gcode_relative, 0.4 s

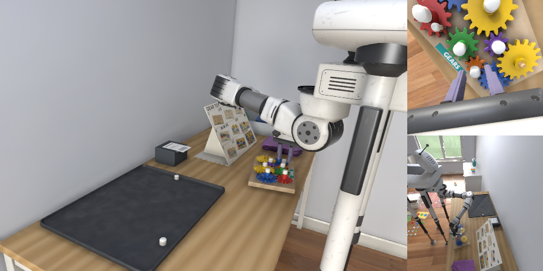R 452 -402 75, -1 0 -100, 100 -3 -1, 36. Base. Camera 59 761 553, 56 -77 -32, -80 -60 5

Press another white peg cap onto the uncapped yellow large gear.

G91 G1 X33.4 Y39.9 Z47.6
